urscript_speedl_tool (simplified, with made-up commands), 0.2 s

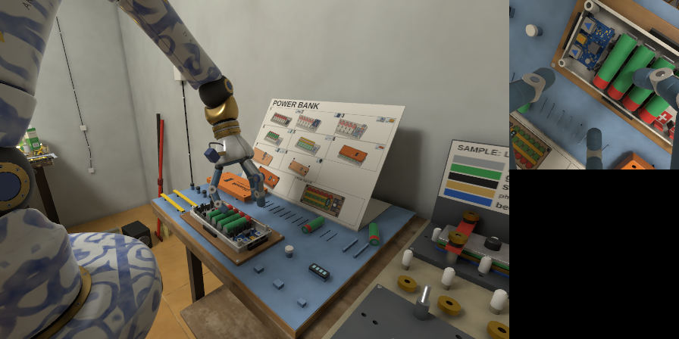R -21 250 495, 25 93 -27, -60 37 70, 84, tips 0 -50 146, 43 25 146, -43 25 146. Base. Camera 1184, 0 33 94, 100 1 0

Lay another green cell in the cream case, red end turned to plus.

speedl(in_tool([-0.170, -0.174, 0.068, 0.00, 0.00, 0.00]), a=5)
rq_move(102)
set_thumb([0.000, -0.005, 0.001])
set_index([0.006, 0.000, 0.000])
set_middle([0.000, 0.000, 0.000])
set_base([0.000, 0.000, 0.00])
